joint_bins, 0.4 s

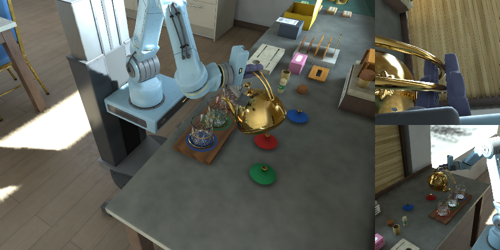R joints 19 19 -15 115 -51 -103 -8, 553 -71 270, 65 76 -5, 8 0 100, 8. Torso joints 393. Camera 721 -728 660, -38 63 -68, 85 52 1

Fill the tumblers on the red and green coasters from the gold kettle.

128 128 128 128 128 128 128 0 128
